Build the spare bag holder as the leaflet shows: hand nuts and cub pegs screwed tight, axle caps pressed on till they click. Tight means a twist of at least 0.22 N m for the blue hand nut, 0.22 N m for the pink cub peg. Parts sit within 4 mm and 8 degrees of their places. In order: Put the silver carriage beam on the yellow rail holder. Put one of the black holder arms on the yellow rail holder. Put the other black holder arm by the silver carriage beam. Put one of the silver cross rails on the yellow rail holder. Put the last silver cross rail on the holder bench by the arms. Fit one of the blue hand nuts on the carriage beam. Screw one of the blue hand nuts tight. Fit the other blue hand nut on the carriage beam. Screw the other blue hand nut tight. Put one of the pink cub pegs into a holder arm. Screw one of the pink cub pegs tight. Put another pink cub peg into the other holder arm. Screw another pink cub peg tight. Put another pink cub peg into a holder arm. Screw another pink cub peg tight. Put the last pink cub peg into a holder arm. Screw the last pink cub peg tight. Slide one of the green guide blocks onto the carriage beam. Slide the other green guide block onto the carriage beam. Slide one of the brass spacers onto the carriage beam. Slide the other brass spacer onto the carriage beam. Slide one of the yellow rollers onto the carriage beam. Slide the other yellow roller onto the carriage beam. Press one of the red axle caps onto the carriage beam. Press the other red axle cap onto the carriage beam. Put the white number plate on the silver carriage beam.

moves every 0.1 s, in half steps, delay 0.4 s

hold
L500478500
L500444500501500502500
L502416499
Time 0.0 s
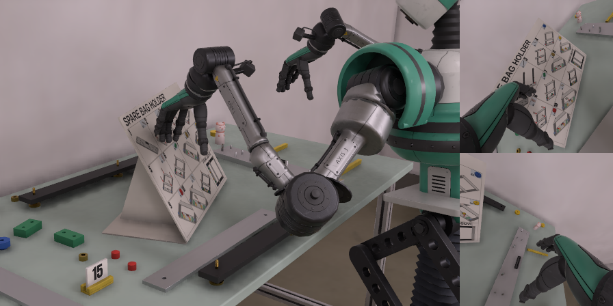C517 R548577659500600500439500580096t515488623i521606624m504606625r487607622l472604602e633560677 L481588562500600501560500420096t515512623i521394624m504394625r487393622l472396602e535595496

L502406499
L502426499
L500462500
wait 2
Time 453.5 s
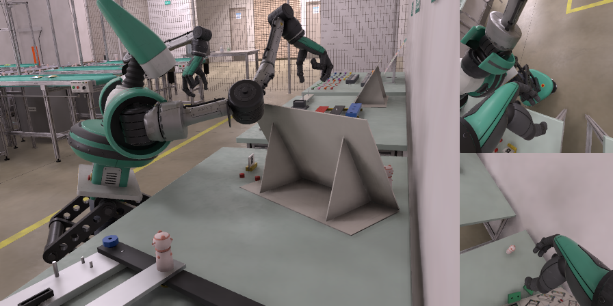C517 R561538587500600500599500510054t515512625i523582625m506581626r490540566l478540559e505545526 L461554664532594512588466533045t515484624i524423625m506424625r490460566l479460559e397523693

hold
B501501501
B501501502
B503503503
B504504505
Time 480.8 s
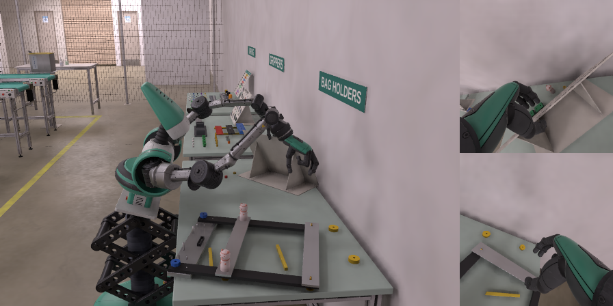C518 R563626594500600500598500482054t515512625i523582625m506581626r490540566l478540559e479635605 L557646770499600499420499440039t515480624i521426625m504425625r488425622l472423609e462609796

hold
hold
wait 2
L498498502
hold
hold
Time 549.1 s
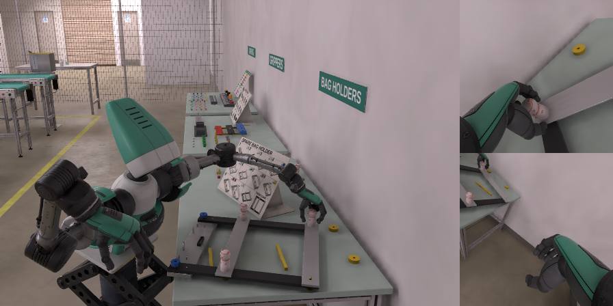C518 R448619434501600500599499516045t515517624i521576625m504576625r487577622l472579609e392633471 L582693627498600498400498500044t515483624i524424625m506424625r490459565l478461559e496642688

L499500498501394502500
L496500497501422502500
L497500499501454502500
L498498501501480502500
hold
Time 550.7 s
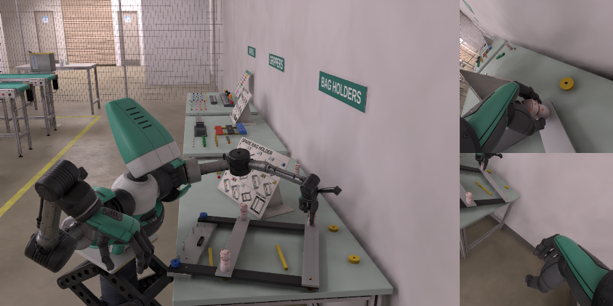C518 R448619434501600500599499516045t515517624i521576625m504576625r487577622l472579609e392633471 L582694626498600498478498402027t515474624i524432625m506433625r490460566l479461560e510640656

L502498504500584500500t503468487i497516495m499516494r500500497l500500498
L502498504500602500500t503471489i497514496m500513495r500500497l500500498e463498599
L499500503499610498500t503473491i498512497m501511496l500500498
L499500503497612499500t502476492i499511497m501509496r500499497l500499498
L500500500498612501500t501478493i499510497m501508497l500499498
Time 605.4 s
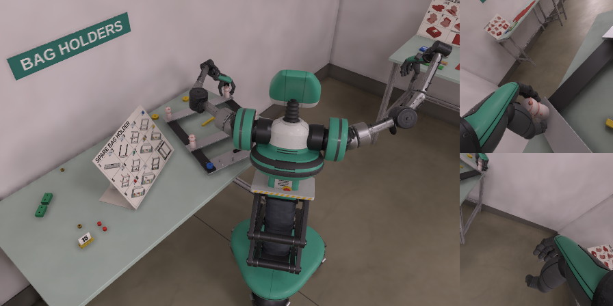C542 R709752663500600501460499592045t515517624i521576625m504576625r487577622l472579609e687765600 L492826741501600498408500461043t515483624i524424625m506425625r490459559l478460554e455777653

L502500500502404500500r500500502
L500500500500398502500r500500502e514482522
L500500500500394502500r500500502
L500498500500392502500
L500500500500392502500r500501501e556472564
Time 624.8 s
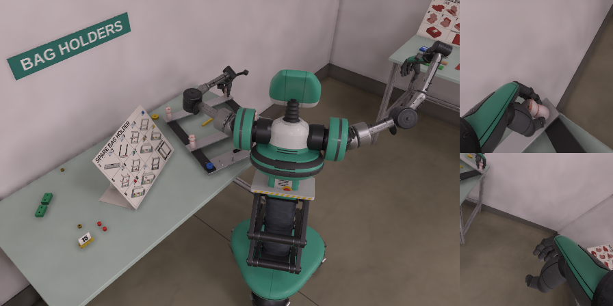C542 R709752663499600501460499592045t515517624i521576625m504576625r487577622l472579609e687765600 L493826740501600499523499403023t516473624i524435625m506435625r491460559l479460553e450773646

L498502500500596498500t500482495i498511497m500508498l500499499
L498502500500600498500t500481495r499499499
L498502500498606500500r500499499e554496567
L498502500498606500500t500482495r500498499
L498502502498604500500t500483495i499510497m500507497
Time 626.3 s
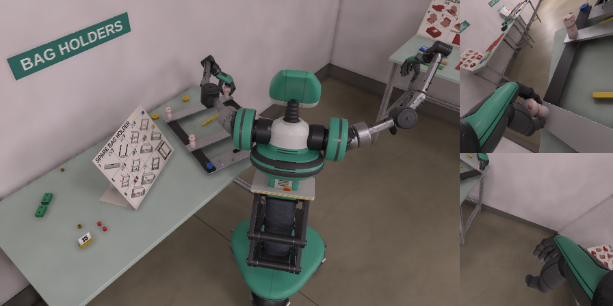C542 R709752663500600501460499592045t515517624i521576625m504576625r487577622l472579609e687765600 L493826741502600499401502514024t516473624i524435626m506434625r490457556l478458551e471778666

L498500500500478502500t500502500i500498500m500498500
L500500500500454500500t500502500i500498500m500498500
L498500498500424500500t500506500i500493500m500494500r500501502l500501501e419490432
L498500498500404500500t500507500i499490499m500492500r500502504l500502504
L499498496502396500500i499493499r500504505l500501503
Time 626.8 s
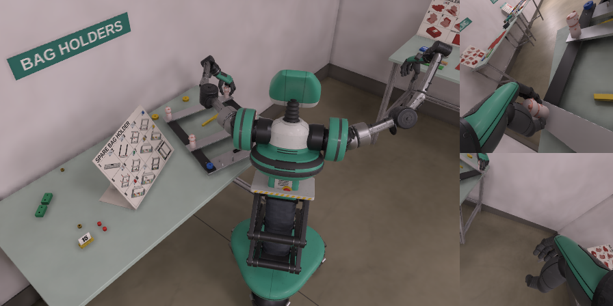C542 R710752663500600501460499592045t515517624i521576625m504576625r487577622l472579609e687765600 L493826741501600499400501506028t516475624i525432626m506433625r490457556l478458551e467778664

L504496497502396498500i499498500r500501506l501501505
L504498497502398498500t499501500r500500504e460492445
L502500498502402500500r500499503l500500503
L502498500502404500500r500500502l500500502
L502500500502406500500r500500502l500500502
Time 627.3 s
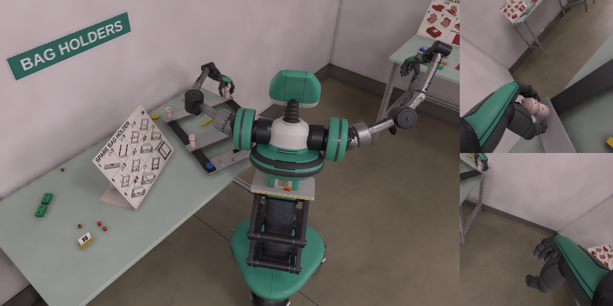C542 R709752663500600501460499592045t515517624i521576625m504576625r487577622l472579609e687765600 L492825741501600499426500433044t516482624i524423625m506424625r490460561l478460555e450776646

L502500500500404502500
L500500500500398502500e525476536
L500500502500392502500l501501501
L500498502500390502500
L500500500498402502500e557472562
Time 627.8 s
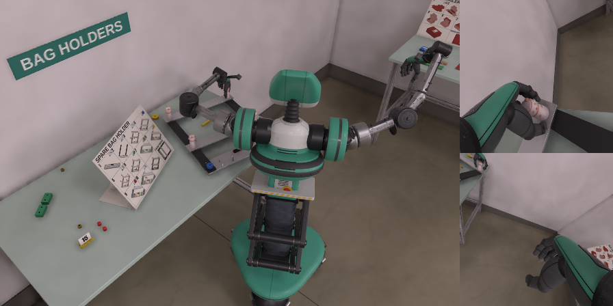C542 R709752663500600501460499592045t515517624i521576625m504576625r487577622l472579609e687765600 L493826740502600499492499400044t515483624i524424625m506424625r490459565l478460559e447775641

L500500500498434502500
L500498500498464502500
L500498498
hold
hold
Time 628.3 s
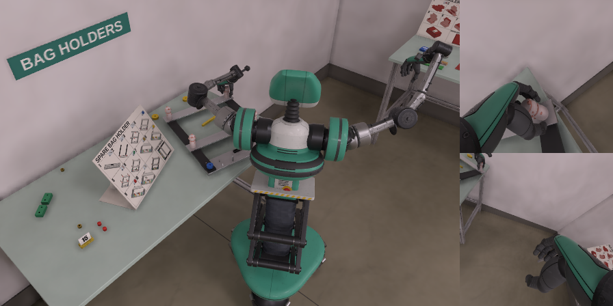C542 R709752663500600501460499592045t515517624i521576625m504576625r487577622l472579609e687765599 L493826740502600500572499430044t515483624i523424625m506424625r490459566l479461560e456769653

hold
hold
Lt500498500i500502500m500501500
Lt500493500i500507500m500507500
Lt500488500i500512500m500511500
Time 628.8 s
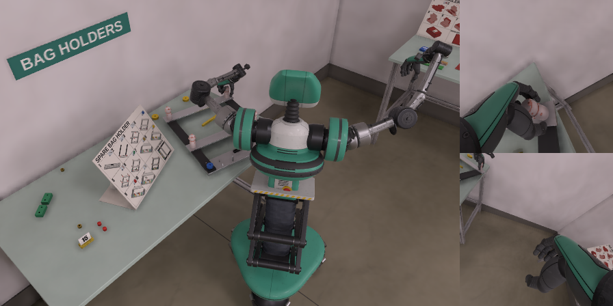C542 R709752663500600501460499592045t515517624i521576625m504576625r487577622l472579609e687765600 L493826740501600499578499438044t515483624i524424625m506424625r490459566l479461560e460768656

Lt500497500i500502500m500502500
Lt501488497i499506498m500505498r500500499l500499499
Lt503475491i499512496m500511495r500500497l500500497
Lt504466487i498517495m500516494
Lt503470489r500500497l501500497
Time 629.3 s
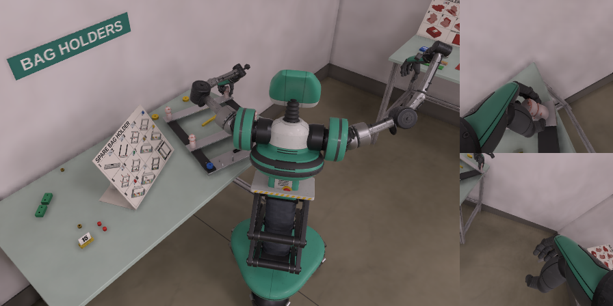C542 R709752663500600501460499592045t515517624i521576625m504576625r487577622l472579609e687765600 L493826740501600499578499438028t515475624i524432626m506432625r490459566l479461560e460768656

Lt503469488i498516495r500500497
L498500500500516500500l501499498
L498500500500540500500t503470488i498514495m499513495r500500497l500500498
L498500500500570500500
L498500500500594500500t503473490i498513496m499512496r500499497l500500498
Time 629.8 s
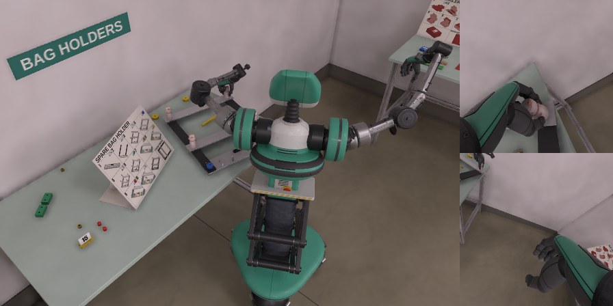C542 R709752663500600501460499592045t515517624i521576625m504576625r487577622l472579609e687765600 L493826740501600499578499438023t515472624i523434625m506433624r490459562l479461556e460768656

L498500500500608498500t502474490i499512496m500511496l500499498e448526441
L498500500500610498500t502475491i499512497m500510497r500499498
L498500500500604498500t502476492i499511497l500499499
L498500500502598498500t502477492r499499499l500499499
L498500500502594498500t501478493i498510497m500509497
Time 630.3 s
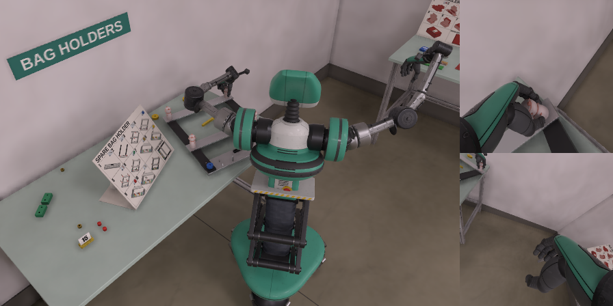C542 R709752663499600501460499592045t515517624i521576625m504576625r487577622l472579609e687765600 L493826740500600499535499406023t516472624i523434625m506434624r490459558l479460553e452771648

L498500502500594498500t501479493r500499499l500499499
L498500502500594500500m500508497r500499499e523496536
L498500502500600500500t501480493
L498500502500606498500t500479493
L500500502498606498500t500478493i499511497m500509497
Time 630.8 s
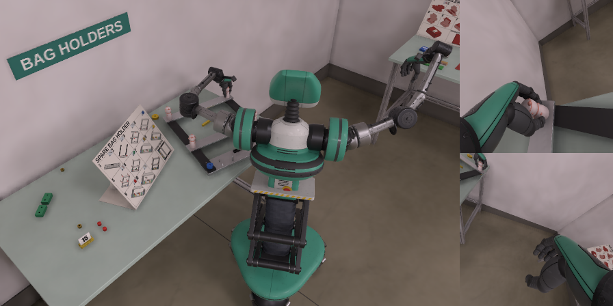C542 R709752663500600501460499592045t515517624i521576625m504576625r487577622l472579609e687765600 L493825740501600499444500417024t516472624i524434625m506434624r490458556l478459551e447776643

L500500502500602498500t500476492i499512497m500510497
L502500502500578498500
L502500500498548498500t499477492i498513496
L502500500498522500500i498512496
Lt499478493m499509497
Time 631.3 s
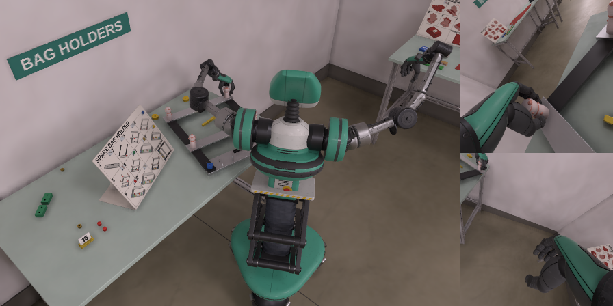C542 R709752663500600501460499592045t515517624i521576625m504576625r487577622l472579609e687765600 L493826741501600499401501483024t517472624i524434625m506434624r490457556l478458551e458777655

hold
hold
L500500500500498502500t500482494i498509497m500507497
L500500500500494502500t500492498i499504499m500503499
Lt500501500i500499500m500499500
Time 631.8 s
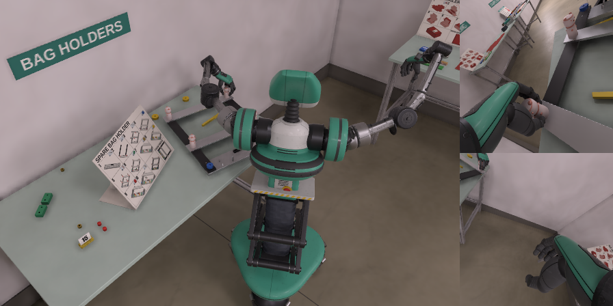C542 R709752663500600501460499592045t515517624i521576625m504576625r487577622l472579609e687765600 L493826741503600499401503514023t516472624i524434625m506433624r490457556l478458551e471778666

L500500500500494500500
L500500502500478500500t500501500i500498500m500498500e474490481
L500500500500454500500t500502500i500498500m500498500
L500498498500424500500t500505500i500496500m500495500
L497500496500404500500t500509500i500492500m500493501r500501502l500501501
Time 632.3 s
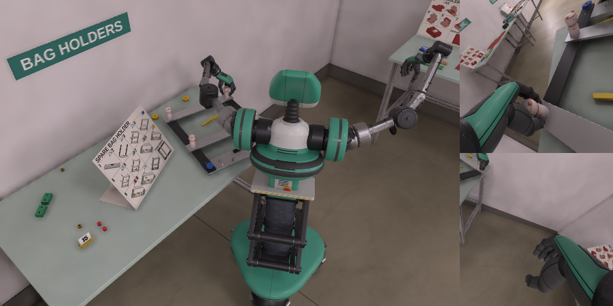C542 R709752663500600501460499592045t515517624i521576625m504576625r487577622l472579609e687765600 L493826741502600500401502511026t515474624i524433625m506432624r490457556l478458551e469778665

L500498498502394498500t500507500i500494500r500502506l501502505e424492415
L502498498502394498500t500504500r500501505l500502504
L504498497502398500500m501499500r500503504l500500504
L502496500502402500500r500502504l501501504
L502498500502404500500i499500500l501501504
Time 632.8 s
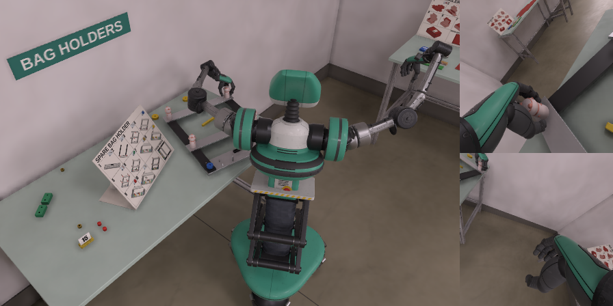C542 R709752663500600501460499592045t515517624i521576625m504576625r487577622l472579609e687765600 L492826741501600499415500447042t515482624i524425625m506425625r490458558l478459552e452776649

L502498500502406500500e500486502
L500500500502404502500r500499501
L500498500500398502500r500499501
L500500500500392502500r500499501e545472552
L500498502500390502500
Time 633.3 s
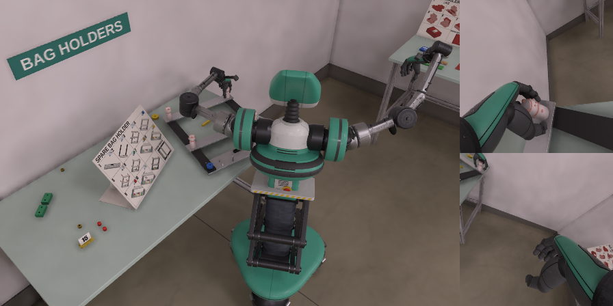C542 R709752663500600501460499592045t515517624i521576625m504576625r487577622l472579609e687765600 L493826740502600499485499401044t515483624i524424625m507424625r490461564l479461559e447774641

L500498502500402502500
L500500500498432502500
L500500500498464502500e528488527
L500498498498486502500
L500498498
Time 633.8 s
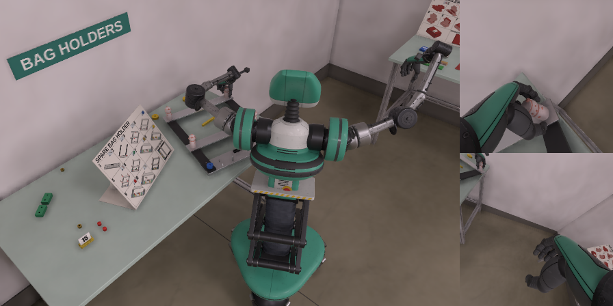C542 R709752663500600501460499592045t515517624i521576625m504576625r487577622l472579609e687765600 L493826740502600500568499427044t515483624i523424625m507424625r490460566l479461559e456769653

hold
hold
hold
Lt500498500i500501500m500502500
Lt500493500i500507500m500507500
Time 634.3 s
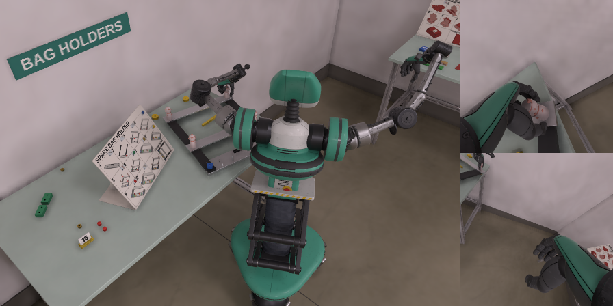C542 R709752663500600501460499592045t515517624i521576625m504576625r487577622l472579609e687765600 L493826740501600500579499439044t515483624i523424625m507424625r490460566l479461559e460767656

Lt500488500i500511500m500512500
Lt500489500i500511500m500512500
Lt500490500i500511500m500511500
Lt500497499i500501499m500503498
Lt502481494i499507497m499509495r500500498l500499498
Lt503467486i498514494m499516491r500500497l501500497
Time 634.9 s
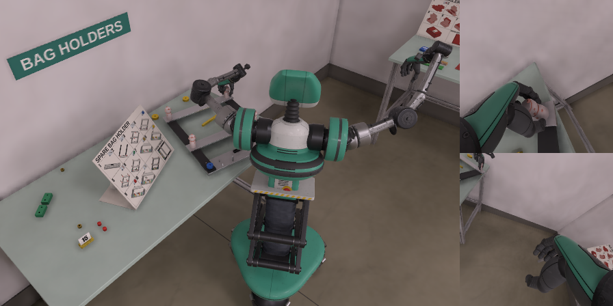C542 R709752663500600501460499592045t515517624i521576625m504576625r487577622l472579609e687765600 L493826740501600499579499439027t515475624i523432625m507432626r490460566l479461559e460767656

Lt504462483i497518494m499519491r500500497l501500497
L500500500500518500500t504462483i497520493m499521491r500500497l501499498
L498500500500542498500r500500497l501500498
L498502498500574498500r500500497l500500498
L498502498500598498500i497519493r500500497l500500498e441524440
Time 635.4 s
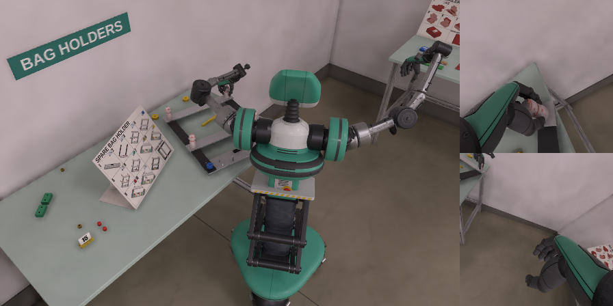C542 R709752663500600501460499592045t515517624i521576625m504576625r487577622l472579609e687765600 L493826740500600499579499439023t516472624i524435625m507434625r490460563l479461557e460767656

L500502498500610500500
L500502498500608500500r500499498l500499498
L498502498500604498500
L498502500498598498500
L498502500500594498500r499499499l500499499
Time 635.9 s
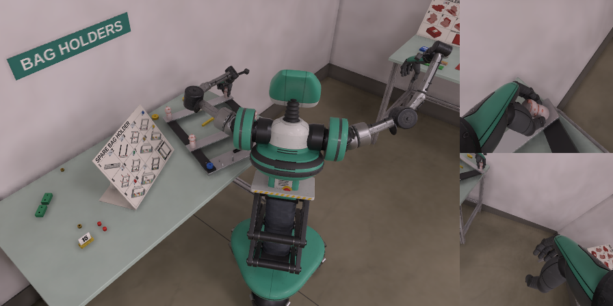C542 R709752663500600501460499592045t515517624i521576625m504576625r487577622l472579609e687765599 L493826740501600499525499403023t516472624i524435625m507434625r490460559l479460553e450772645

L498502498500590498500
L498502498500586498500
L500502500498578498500t500462482r500499499e529494541
L500500500498570498500
L502500498498558500500
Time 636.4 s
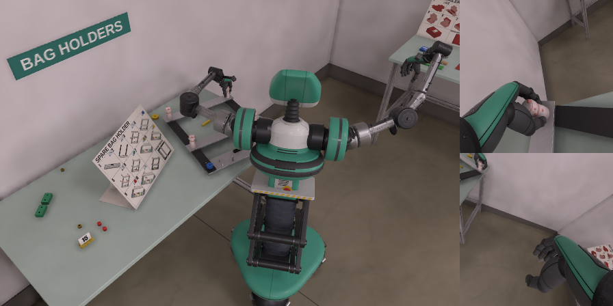C542 R709752663500600501460499592045t515517624i521576625m504576625r487577622l472579609e687765599 L492825740501600500443500418022t519472624i524435625m507435625r490459557l478459552e447776643

L502500498500550500500t495462483m499518492r500499499
L501500496500540500500
L499500496498532500500t492462482
L499500496498522500500
L500500498498516500500t491463483
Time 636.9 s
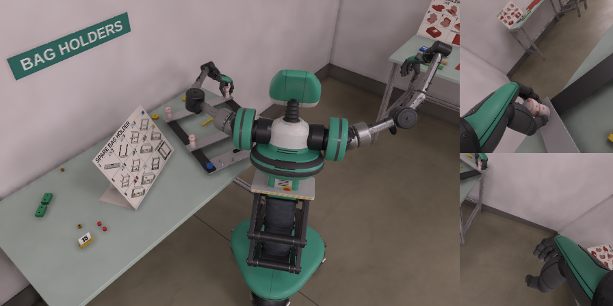C542 R709752663500600501460499592045t515517624i521576625m504576625r487577622l472579609e687765600 L493825741501600500410501457022t523472624i523434625m506436625r490458556l478459551e453775650

L500500498498510500500t490463483
hold
Lt488463482
hold
Lt493469487i499517495m501514494
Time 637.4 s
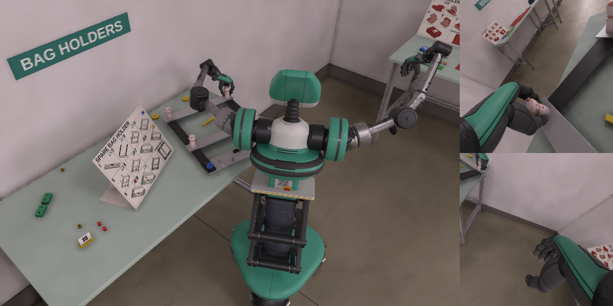C542 R709752663500600501460499592045t515517624i521576625m504576625r487577622l472579609e687765600 L493825741502600500403502477021t523472624i523434625m505437625r490457556l478459551e458776656

Lt495488497i500507498m501505498
Lt500501500i499500500m500499500
Li499499500
Lt499502500i499498500m500498500
Lt499502500i500498500m500498500
Lt498505500i500495500m500494500r500500501l500500501
Lt495510500i500490500m501488500r500500503
Lt494511500i500490500m501487500r500501503l501502505
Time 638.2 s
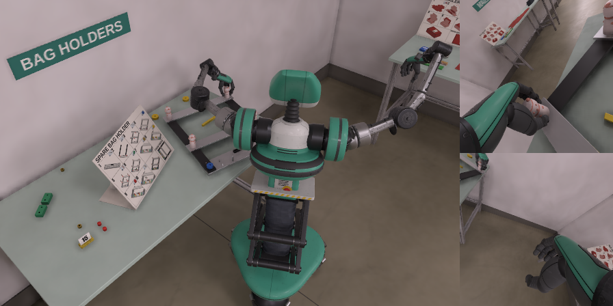C542 R709752663500600501460499592045t515517624i521576625m504576625r487577622l472579609e687765600 L493825741502600499402502478026t524474624i523432626m505435625r490457556l478459551e459776656

Lt495507500i500494500m501492500r500502506l500501503
Lt496503500m501497500r500501504l501503504
Lr500500504l501502503
Lr500500502
Lr500500502
L500496500r500500502l500499501
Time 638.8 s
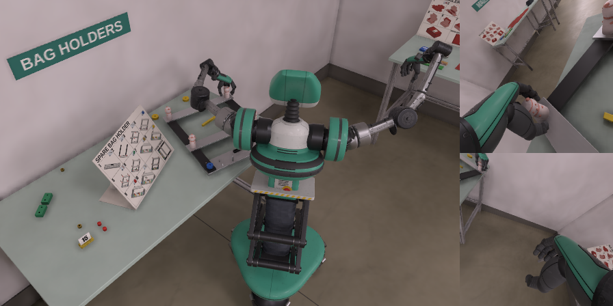C542 R709752663500600501460499592045t515517624i521576625m504576625r487577622l472579609e687765600 L493826741502600499402502478049t518485624i523421626m505421625r490459560l478460555e459776656

L500486500r500500502
L500472502500498500500r500501501l500499501
L500448502r500501501
L500428502l500500501
L500410500500496500500e509462504
L496404501500492502500
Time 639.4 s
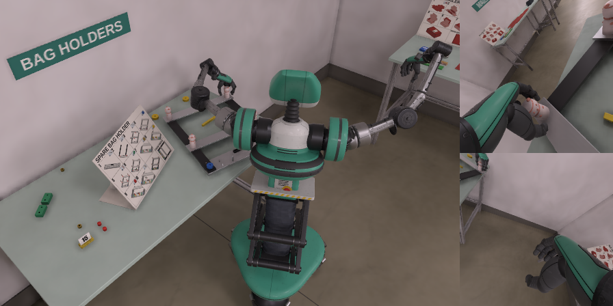C542 R709752663500600501460499592045t515517624i521576625m504576625r487577622l472579609e687765600 L493825741502600499402502478051t515486624i523420626m506421625r490459565l479461559e459776656

L490400502500480500500
L485402505500468500500
L479402506500458500500
L477402507500452500500
L475402507500446500500e498458480
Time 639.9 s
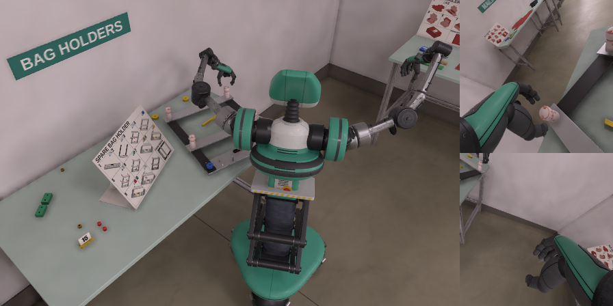C542 R709752663500600501460499592045t515517624i521576625m504576625r487577622l472579609e687765600 L492806741501600499403501475050t515486624i523420626m506420625r490460566l479461560e460769657

L473402507500444500500
L473402507500444502500
L473404507500444502500
L473404509500444502500
L473406509502444500500
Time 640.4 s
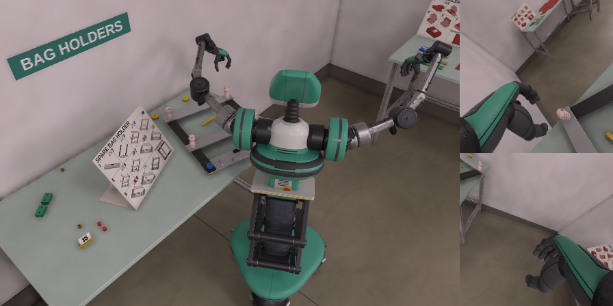C542 R709752663500600501460499592045t515517624i521576625m504576625r487577622l472579609e687765600 L486779743501600499422500438051t515486624i523420626m506420625r490460566l479461560e460758652

L481424506502454500500
L484446503500468502500
L491472504500482502500
L496488503
hold
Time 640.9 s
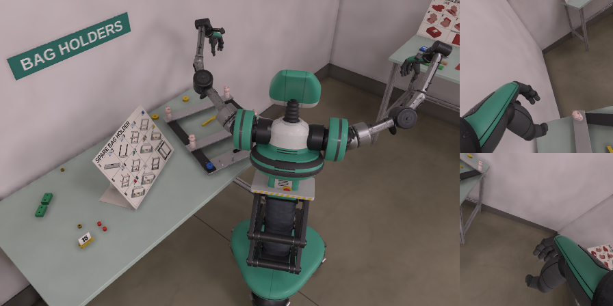C542 R709752663500600501460499592045t515517624i521576625m504576625r487577622l472579609e687765600 L480755746501600500461500408051t515486624i523420626m506420625r490460566l479461560e467748652

hold
L502500498
hold
hold
B497503504
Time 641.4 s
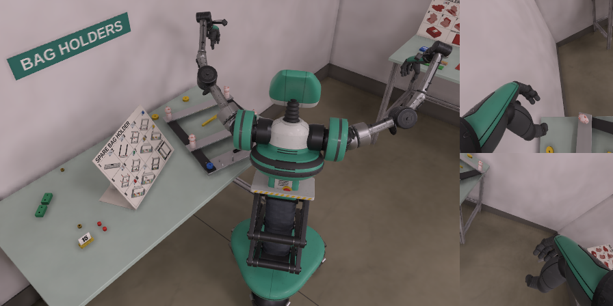C542 R709752663500600501460499592045t515517624i521576625m504576625r487577622l472579609e687765600 L478750747501600500471500404051t515486624i523420626m506420625r490460566l479461560e469746653

B493508510
B488514516
B483519521
B479523527
B475527532
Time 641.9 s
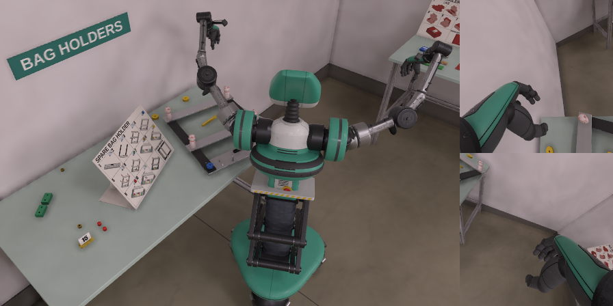C542 R709752663499600501460499592045t515517624i521576625m504576625r487577622l472579609e686765600 L478750746500600500471500404051t515486624i523420626m506420625r490460566l479461560e468746652

B472531537
B468534541
B465537545
B462540548
B460543551
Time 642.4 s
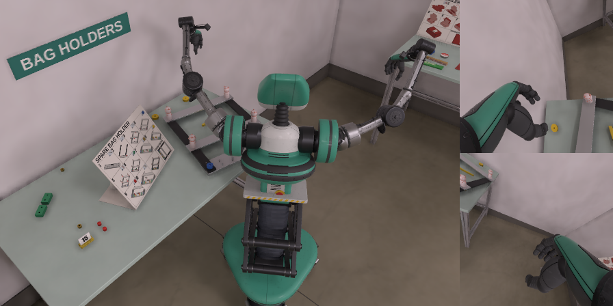C542 R687752669499600501451499587045t515517624i521576625m504576625r487577622l472579609e667765604 L448750729500600500480500402051t515486624i523420626m506420625r490460566l479461560e445746632

B458544554
B456546555
B455547556
B455547557
B455546557
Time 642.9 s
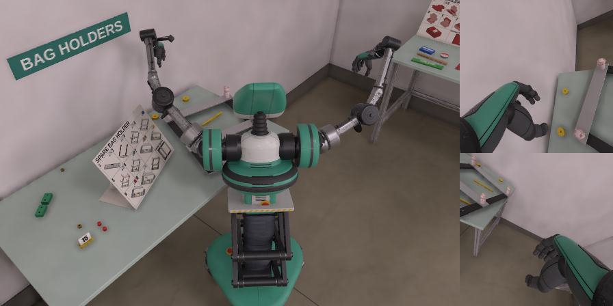C542 R646752673499600501437499578045t515517624i521576625m504576625r487577622l472579609e637765606 L401750693500600500497500400051t515486624i523420626m506420625r490460566l479461560e413746595

B456546556
B457545555
B459544553
B461542550
B463539547
